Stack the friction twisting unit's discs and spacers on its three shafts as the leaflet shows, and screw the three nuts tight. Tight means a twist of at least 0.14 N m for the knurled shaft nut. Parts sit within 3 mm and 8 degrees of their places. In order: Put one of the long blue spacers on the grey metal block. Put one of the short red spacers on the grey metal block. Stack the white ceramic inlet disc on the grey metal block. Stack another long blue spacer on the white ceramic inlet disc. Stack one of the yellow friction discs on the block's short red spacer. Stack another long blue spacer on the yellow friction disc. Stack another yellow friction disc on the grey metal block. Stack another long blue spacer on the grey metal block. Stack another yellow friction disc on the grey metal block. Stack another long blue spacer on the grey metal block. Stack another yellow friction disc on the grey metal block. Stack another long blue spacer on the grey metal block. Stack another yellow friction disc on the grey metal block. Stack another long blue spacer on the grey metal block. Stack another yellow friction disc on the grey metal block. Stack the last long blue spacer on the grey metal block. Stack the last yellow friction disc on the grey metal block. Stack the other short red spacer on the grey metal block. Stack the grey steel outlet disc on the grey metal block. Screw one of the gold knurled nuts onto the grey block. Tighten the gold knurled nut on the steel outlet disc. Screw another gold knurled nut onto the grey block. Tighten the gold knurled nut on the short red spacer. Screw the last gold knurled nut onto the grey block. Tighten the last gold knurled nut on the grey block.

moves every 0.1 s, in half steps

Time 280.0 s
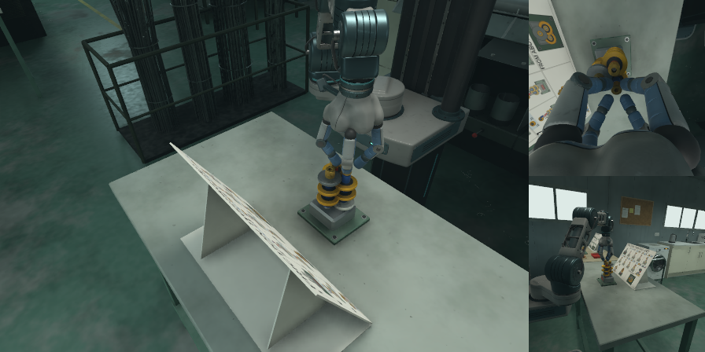C541 R538617398500600500599500485024t500478657i521500657m500521658r478500657e540552470

R500500500498386500500
R500500500498386500500
R500504500500386502500
R500510500500390502500
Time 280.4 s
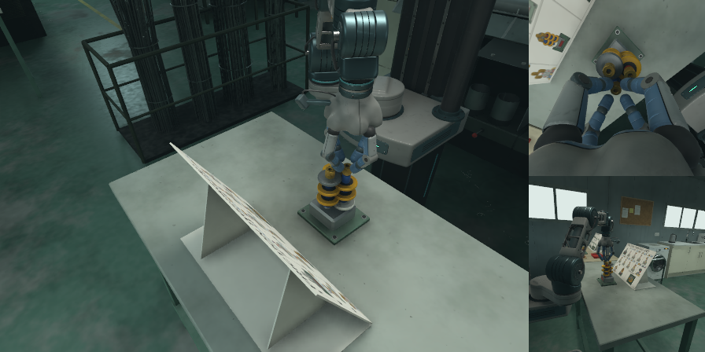C541 R538618398500600500578500563024t500478657i521500657m500521658r478500657e540551470

R500510500500424500500
R500506500500468500500
Ri502500501
R500502500500500500500i503500501
